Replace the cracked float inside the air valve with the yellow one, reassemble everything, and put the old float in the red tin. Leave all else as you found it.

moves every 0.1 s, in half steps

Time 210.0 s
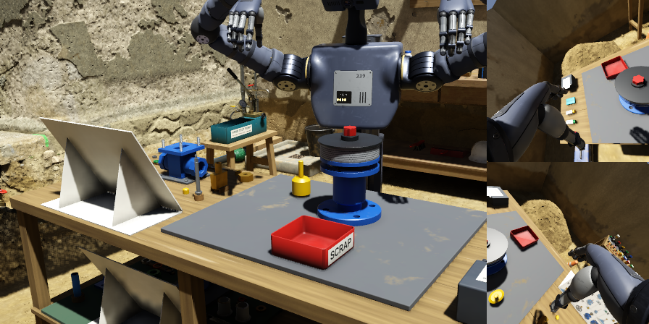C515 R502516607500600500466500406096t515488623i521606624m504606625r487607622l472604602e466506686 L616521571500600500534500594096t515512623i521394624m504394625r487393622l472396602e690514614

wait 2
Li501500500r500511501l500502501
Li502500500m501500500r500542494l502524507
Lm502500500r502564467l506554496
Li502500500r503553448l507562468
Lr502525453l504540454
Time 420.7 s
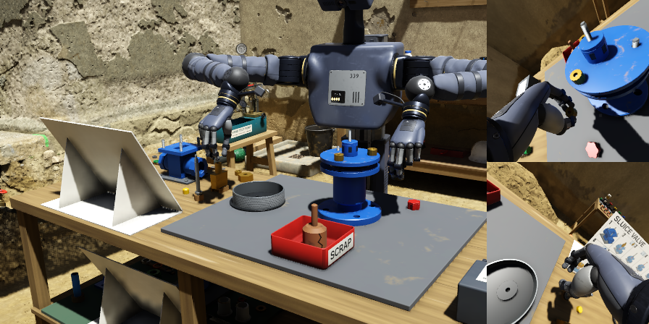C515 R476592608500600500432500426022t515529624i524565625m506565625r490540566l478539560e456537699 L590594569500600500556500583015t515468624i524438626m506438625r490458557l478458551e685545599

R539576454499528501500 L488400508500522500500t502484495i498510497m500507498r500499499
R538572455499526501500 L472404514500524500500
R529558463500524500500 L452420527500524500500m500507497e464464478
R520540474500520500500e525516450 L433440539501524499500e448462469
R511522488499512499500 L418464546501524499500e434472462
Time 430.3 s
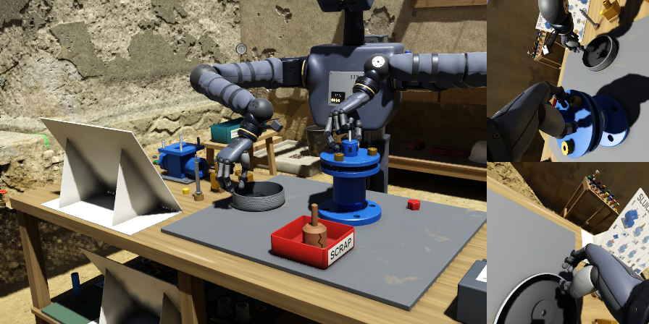C515 R486610597500600500416500446022t515529624i524565625m506565625r490540566l478539560e463545678 L560581584505594466599500515037t515479625i524427626m506428625r490460566l478461559e660536586

L507498547
L499500562
L499500565i501512499e482486495
L486500545i500514498
L471500507i500506499m501512498
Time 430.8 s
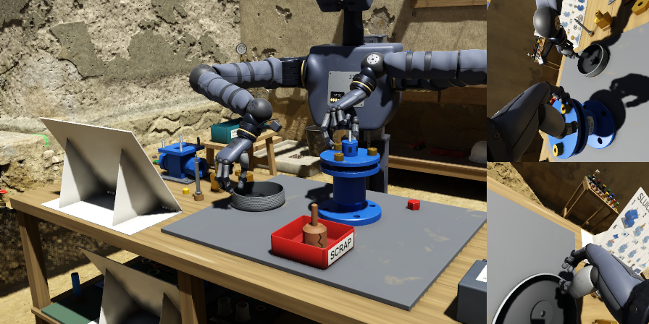C515 R485610597500600499416500446022t515529624i524565625m506565625r490540566l478539560e463545678 L559581595505594466599501515040t515479625i524428625m507421626r490460566l478461559e656534585

L480500456i500499500m500509498
L500502428m500502500
L520502444
L531500483m500498501
L523498523
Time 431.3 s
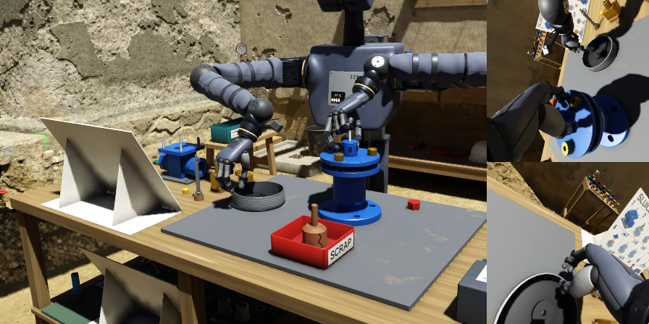C515 R486610597500600500416500446022t515529624i524565625m506565625r490540566l478539560e463545678 L560581584505594466599500515037t515479625i524427625m506428625r490460566l478461559e660536586

L509498546
L501500561e487486498
L499500565i501512499
L486500545i500514499
L473500506i500506500m501512498
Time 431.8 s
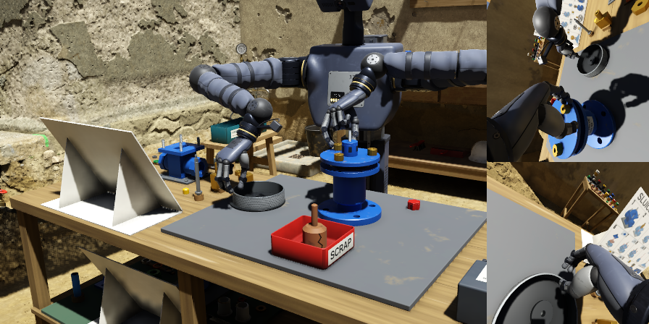C515 R485610597500600499416500446022t515529624i524565625m506565625r490540566l478539560e463545678 L559581595505594466599500515040t515479625i524428625m506421627r490460566l478461559e656534585

L478500455i500500501m500509497
L498502426m500504499
L521502446i500497500m500499500
L532500485
L523498523
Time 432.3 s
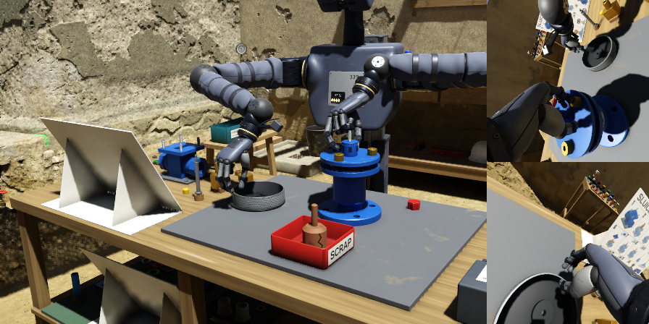C515 R486610597500600499416500446022t515529624i524565625m506565625r490540566l478539560e463545678 L560581584505594466599500515037t515479625i524427626m506428625r490460566l478461559e660536586

L505498541
L477500534i501506499
L462500518i501511499e452488489
L473498506i500509499
Li500502500
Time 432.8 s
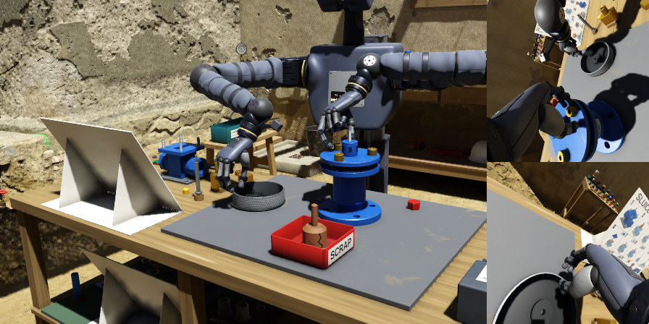C515 R486610597500600499416500446022t515529624i524565625m506565625r490540566l478539560e463545678 L555581590505594466599500515037t515479625i524428625m506427625r490460566l478461559e654535585

L499500499i500499500
L500500500
L501500499
L507500483
L513500467
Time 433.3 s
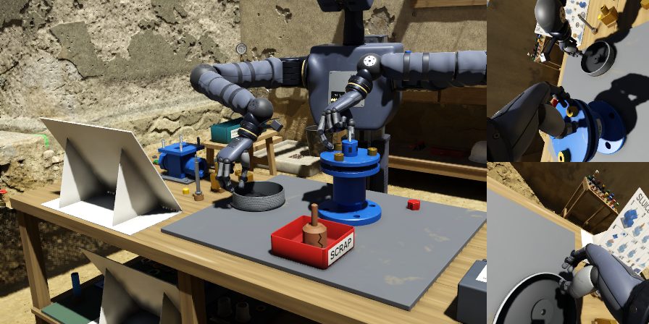C515 R486610597500600499416500446022t515529624i524565625m506565625r490540566l478539560e463545678 L556581588505594466599500515038t515479625i524427625m506427625r490460566l478461559e655535585

L526500472
L532500490
L521500521
L509500546
L501500564
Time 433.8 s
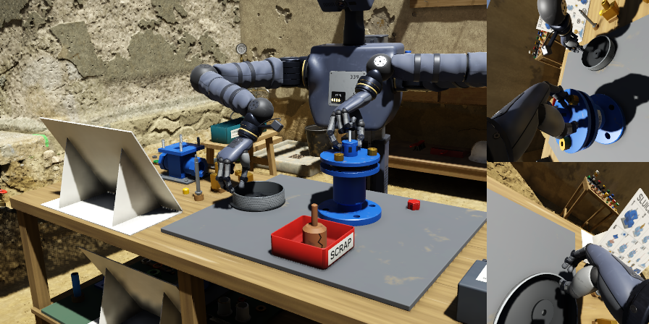C515 R486610596500600500416500446022t515529624i524565625m506565625r490540566l478539560e463545678 L561581587505594465599501516043t515479625i522417626m506427625r490460566l478461559e661536586

L498500569i501511499
L483500544i500515499e464486492
L471498504i500506500m501513498
L481500455i500500501m500509498
L500504428m500502500
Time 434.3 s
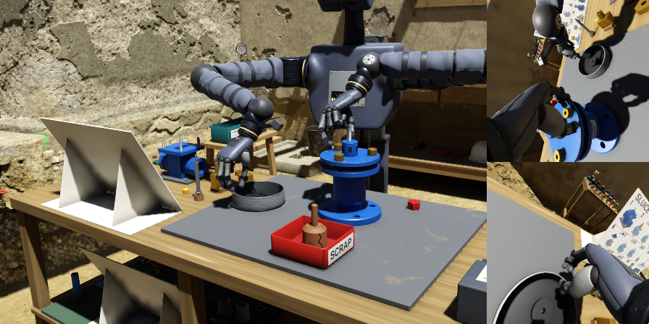C515 R486610597500600499416500446022t515529624i524565625m506565625r490540566l478539560e463545678 L556581592505594466599500515036t515480625i524429625m506428625r490460566l478461559e654534585

L520502444i500497500m500499500
L532500485
L524500530
L506500551
L478500538i501507499
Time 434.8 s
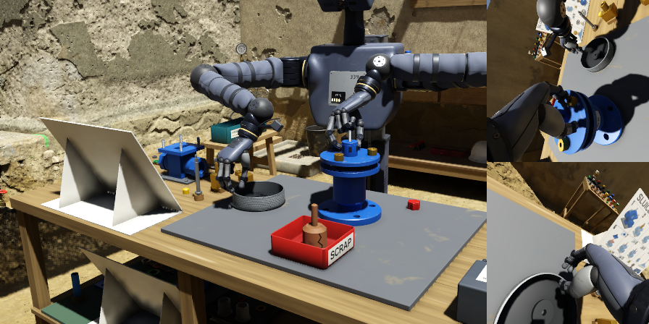C515 R486610596500600500416500446022t515529624i524565625m506565625r490540566l478539560e463545678 L561581588504594466599501515043t515479625i523416626m506426625r490460566l478461559e660536586

L463500509504502499500t500499500i501498499
L473500497521502503500t501494499i500495500m501503499r500500499e483498496
L491498490537502505500t501489498i500497500m500507499r500500497l501500498
L501498489544500507500t501486497i499505500m500508498
L502498490542494508500t500502501i500503500m500502501r500500501l500500501
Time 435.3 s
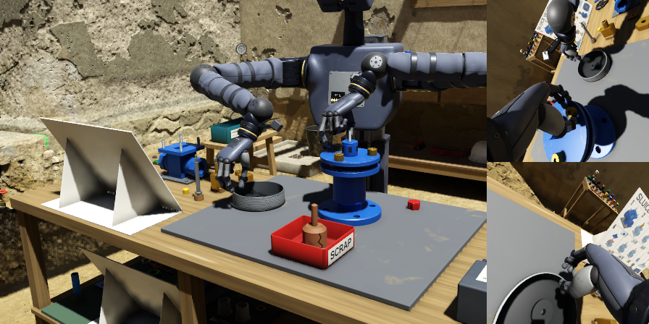C515 R486610597500600499416500446022t515529624i524565625m506565625r490540566l478539560e463545678 L555581589502599488599500515030t516470623i523420625m506432624r490460564l479460558e658537585

L500500494525464507500i500509500m500498501
L499500499508432503500i501506500m500499501e485506495
L497498503501440501500i500512500m500504500
L499498501499472501500i500512500m500510500
Li500512500m500504500
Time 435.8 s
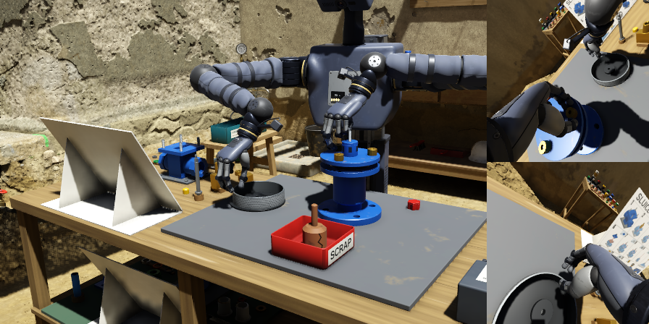C515 R485610597500600499416500446022t515529624i524565625m506565625r490540566l478539560e463545678 L555581589499600500586501551027t515476625i524433626m506435625r490460566l478461560e656539585

Li500506500m500505500
Lt500497499i500501499m500501499
Lt500493499i499502499m500503499r500499499l501500499
Lt501488497i499504498m500504498r500500497l501500497
Lt501488497i499506498m500505498
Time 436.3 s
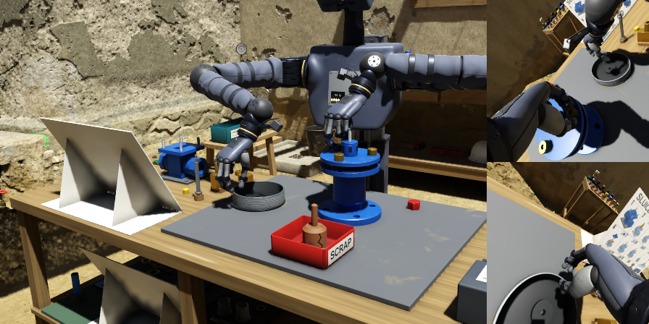C515 R486610597500600499416500446022t515529624i524565625m506565625r490540566l478539560e463545678 L555581589500600500586501551018t515471624i524437625m506439625r490460565l479460559e656539585

Lm500505498r500500497
Lt500491498i499507498m500506498r500500497l500500498
L501500501500526500500r500500497l500500498
L501500501500562500500r500500497l500500498
L501500501500582500500r500500497l501499498
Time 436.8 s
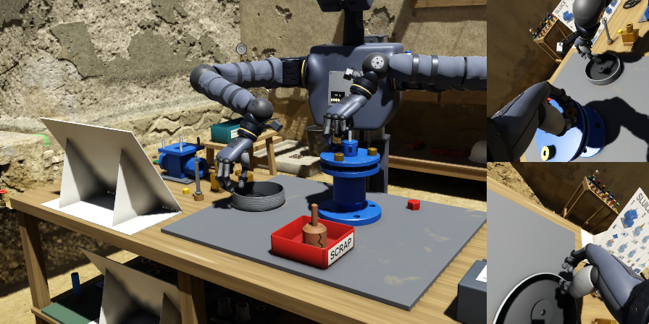C515 R486610597500600499416500446022t515529624i524565625m506565625r490540566l478539560e463545678 L555581589500600499595500530016t516469624i524438625m506439625r490460561l479460555e658540585

L501500501500588500500
L501500501500592500500r500499497l500499498
L501500501500594500500
L501500501501582501500
L503498503501546501500r499499499l500499498
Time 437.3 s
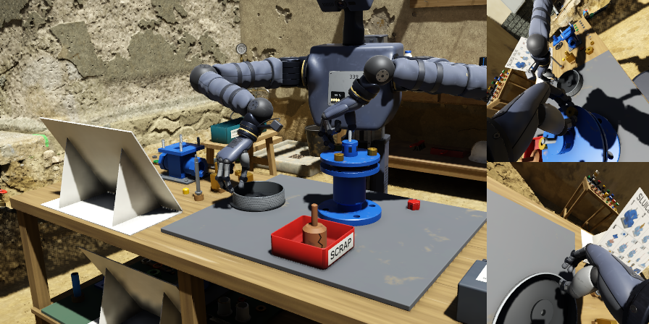C515 R485610597500600499416500446022t515529624i524565625m506565625r490540566l478539560e463545678 L555581588500600500587500452016t518469624i524438625m506440625r490459557l479459553e652547583

R501498501
Lt496491497r500499499
hold
L503500503501510499500
L503500503501534499500r499498499
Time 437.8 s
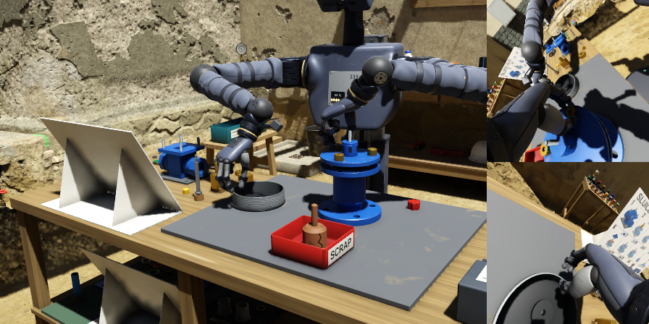C515 R486610597500600499416500446022t515529624i524565625m506565625r490540566l478539560e463545678 L555581588499600500583501444016t517469624i524438625m506440625r490458556l478458551e650548583

L503498503499542499500e468500494
L503498503499526499500
L504498504500510500500
Lt495491497
hold
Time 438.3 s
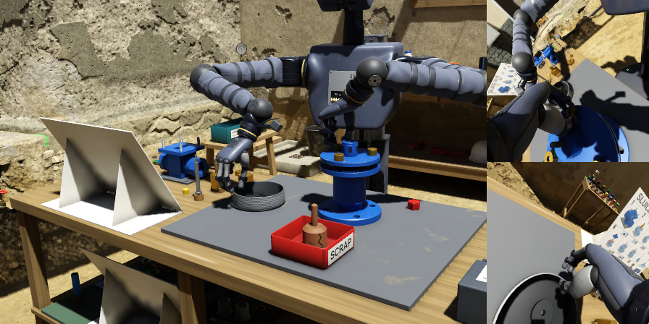C515 R485610597500600499416500446022t515529624i524565625m506565625r490540566l478539560e463545678 L555581589499600500570501428016t517469623i524438625m506440625r489457556l478458551e646548582

L501498501500500500500
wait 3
L501500501
Lt494491497
hold
hold
L501500501500500500500
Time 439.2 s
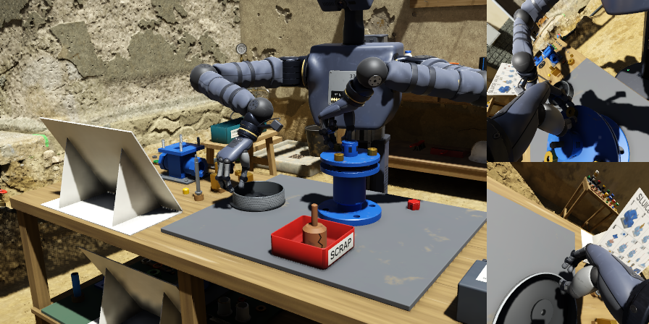C515 R486610597500600499416500446022t515529624i524565625m506565625r490540566l478539560e463545678 L555581589499600500570501429016t516470623i524438625m506440625r489457556l478458551e646548582

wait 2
Lt502492499
Lt503493499i499505499m500503499
Lt502497499i500502499m500501499
Lt500500499i500499500m500499500
Lt500502500i500498500m500498500
Lt500503500i500497500m500497500
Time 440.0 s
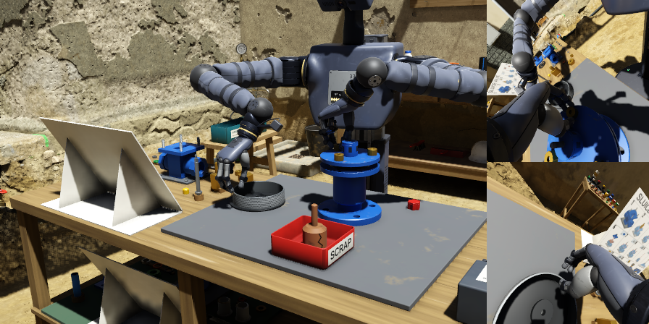C515 R486610597500600499416500446022t515529624i524565625m506565625r490540566l478539560e463545678 L555581589499600500570501429016t510470623i524437625m506440625r489457556l478458551e646548582

Lt500505500i500496500m500496500
Lt502507501i500495500m500492500r500501502l500501501
Lt504508501r500502506l501502505
L500500497t505509502m500495501r500501504l500502504
Lt504507501i500498500r501503504l501502504
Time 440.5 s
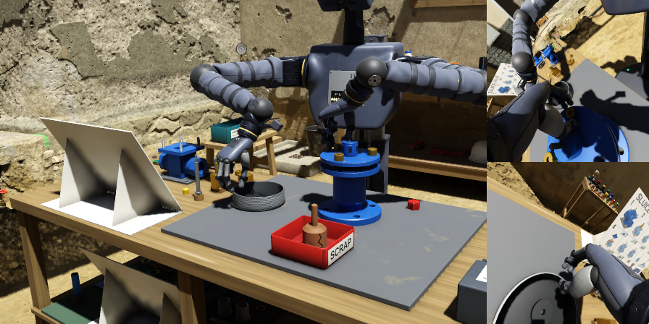C515 R486610597500600499416500446022t515529624i524565625m506565625r490540566l478539560e463545678 L555581589499600500570501429030t514476624i524431625m506431625r490459560l478460554e646548582

Lt503506501r501502504l500501504
L501500499500474500500t501505501
L504500499500438497500r500500502
L504498502501418499500t499498500r500500502l501500502
L503498503501414501500t498495500e553472514
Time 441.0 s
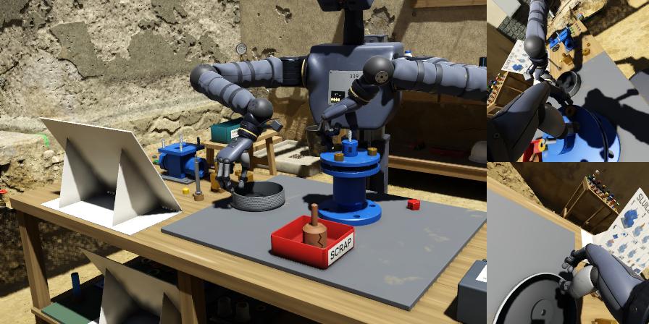C515 R486610597500600499416500446022t515529624i524565625m506565625r490540566l478539560e463545678 L555581588500600500592500460037t517482625i524430625m506430625r491461564l478461558e654546583

L500498503500412500500t498494499
L499498501500412500500r499499501
L499500501501412501500
L500500500501414501500
L500498500500438500500
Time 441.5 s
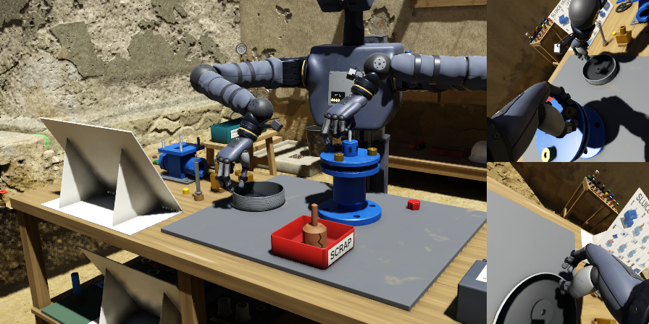C515 R486610597500600499416500446022t515529624i524565625m506565625r490540566l478539560e463545678 L556581589500600500592500540031t515476624i524430625m506430625r490460566l479461560e658539585

L500498500499472501500
hold
Lt500499500i500501500m500502500
Lt500491500i500509500m500505500
L500500500t500490500i500511500m500505500
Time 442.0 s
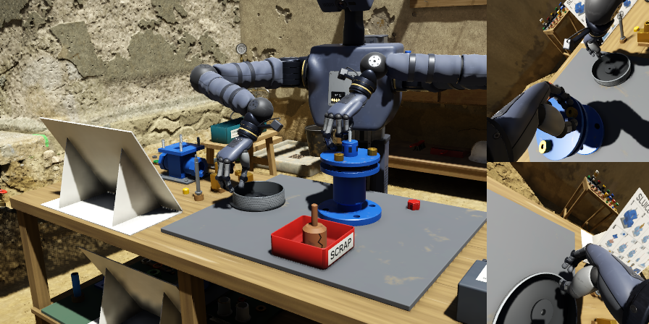C515 R486610597500600499416500446022t515529624i524565625m506565625r490540566l478539560e463545678 L555581589499600499586501550027t515474624i524432625m506432626r490460566l479461560e656538585

Lt500494500i500507500m500505500
Lt500502500m500505500
Lt500498500m500501500
Lt501493498i499504499m500502499r500500499l500500499
Lt501489497i499506498m500502498r500500497l500500497
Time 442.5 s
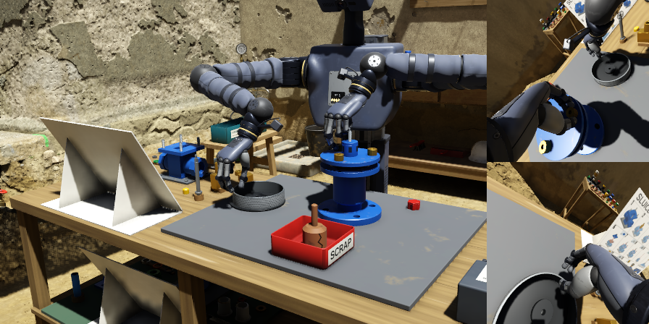C515 R486610597500600499416500446022t515529624i524565625m506565625r490540566l478539560e463545678 L555581589499600499586501550017t515470625i524438625m506438625r490460565l479461559e656538585

Ll501500497
L500500500501526499500t501490498i499507499m500503499r500500497
L500500500501562499500t501489497i498507498r500500497l501499497
L500500500500582500500t501491498
L500500500499588501500t499491498r500500497l500500498
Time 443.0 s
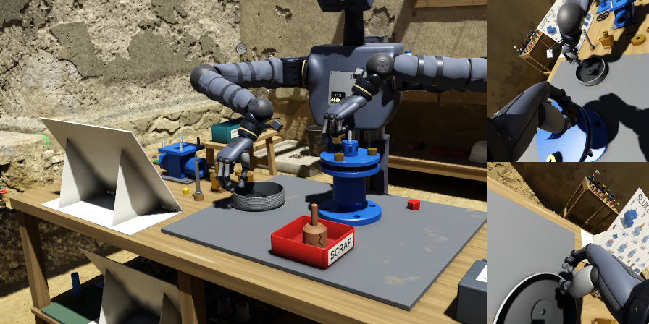C515 R486610597500600499416500446022t515529624i524565625m506565625r490540566l478539560e463545678 L555581589500600500600500507015t518468624i524437626m506439625r490460561l479460555e659541585

L500500500499592501500r500499497l500500498
L500500503500594500500t496492498l500500498
L500500500500582500500t495490497i499508498m500504498r500499497l500499498e458514489
L500500497501546501500t494489496m500505498r500499498l500499498
Lt492488496
